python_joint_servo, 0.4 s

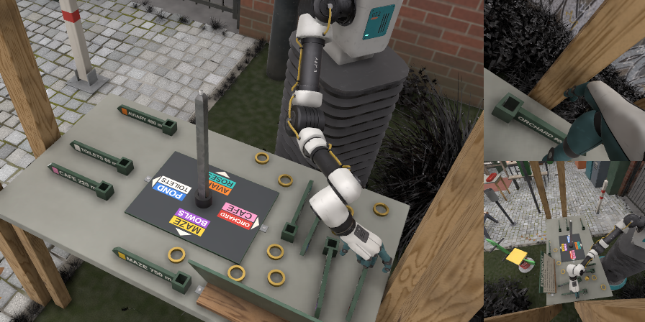R joints 36 21 69 52 -73 -49, 609 -302 101, 11 10 -99, 75 65 15, 96, tips 15 -12 123, 24 106 124, 6 106 126, -10 40 66, -21 39 59. Torso joints 344. Base. Camera 1068 -907 1187, -61 30 -73, 39 92 4
arm.servo_j([0.633, 0.361, 1.208, 0.900, -1.281, -0.859])
arm.gripper.move(0.096)
arm.move_thumb(0.015, -0.012, 0.123)
arm.move_index(0.024, 0.106, 0.124)
arm.move_middle(0.006, 0.106, 0.126)
arm.move_ring(-0.010, 0.040, 0.066)
arm.move_little(-0.021, 0.039, 0.059)
torso.move(0.344)
base.move(0.000, 0.000, 0.000)

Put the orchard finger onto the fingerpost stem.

arm.servo_j([0.635, 0.339, 1.101, 0.905, -1.197, -0.938])
arm.gripper.move(0.065)
arm.move_thumb(0.015, 0.010, 0.124)
arm.move_index(0.023, 0.084, 0.126)
arm.move_middle(0.006, 0.085, 0.126)
arm.move_little(-0.021, 0.039, 0.060)
